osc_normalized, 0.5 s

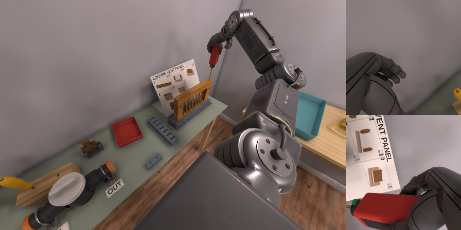R 452 -720 1198, 8 -55 -83, 98 18 -2, 36, tips 12 12 105, 18 60 104, 4 61 104, -10 63 102, -23 62 92. L 518 347 1214, 14 -1 -99, -99 9 -14, 63, tips 13 -2 104, 18 -77 105, 4 -77 105, -11 -77 102, -23 -76 91. Base. Head -44 47. Camera 110 -57 1438, 49 -47 -74, -70 -72 0

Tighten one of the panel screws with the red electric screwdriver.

[-0.010, -0.004, 0.011, 0.000, -0.001, 0.295, 0.48, -0.022, 0.000, 0.002, 0.000, 0.000, 0.000, 0.000, 0.000, 0.000, 0.000, 0.000, 0.000, 0.000, 0.000, 0.000, -0.002, -0.004, 0.002, 0.000, 0.000, 0.000, -0.55, 0.000, 0.000, 0.000, 0.000, 0.000, 0.000, 0.000, 0.000, 0.000, 0.000, 0.000, 0.000, 0.000, 0.000, 0.000, 0.000, 0.000, 0.000, 0.000, 0.000]
